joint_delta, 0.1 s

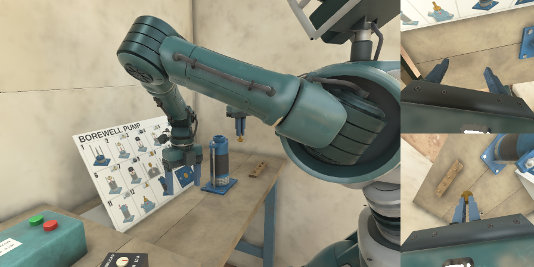R joints 101 65 -94 108 -85 95 77, 429 -314 179, 1 -2 -100, 55 83 -2, 8. L joints 116 22 -128 103 -70 59 45, 439 94 100, 1 0 -100, -39 -92 0, 82. Torso joints 320. Base. Camera 37 639 410, 52 -83 -22, -85 -52 -3

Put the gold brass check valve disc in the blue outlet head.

R520431525497534528569492 B500500500
